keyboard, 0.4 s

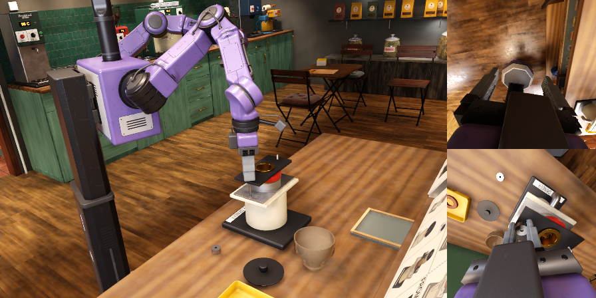R 32 431 875, 0 100 0, -2 0 100, 23. L 44 380 1590, 0 100 0, 53 0 -85, 94. Base. Camera 633, -3 38 93, 100 8 0

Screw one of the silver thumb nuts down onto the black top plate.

R> e1 z14
